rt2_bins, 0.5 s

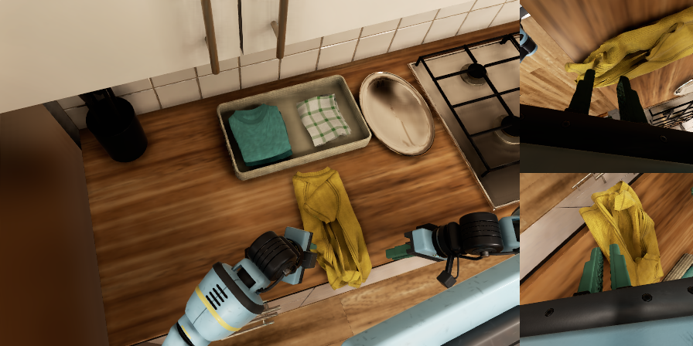R 449 -94 1006, 17 54 -83, 27 78 56, 10. L 504 99 1012, 8 -49 -87, 80 -49 35, 30. Base. Camera 325 279 1944, 40 -13 -91, -29 -96 1

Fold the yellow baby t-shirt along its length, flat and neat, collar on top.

0 128 128 128 128 128 128 231 108 124 127 144 96 68 177 128 128 128
